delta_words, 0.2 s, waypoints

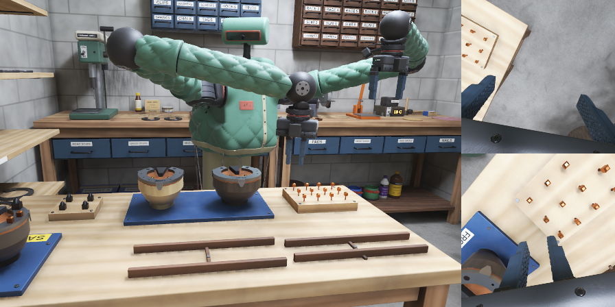R 192 243 925, 0 100 0, 94 0 -35, 25. L 497 57 1062, 0 100 0, 90 0 43, 110. Base. Camera 1198, 1 24 97, 100 -2 0

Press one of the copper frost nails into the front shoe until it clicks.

R right 41 down 4 away 23 ccw 15 L right 1 down 1 B500500500
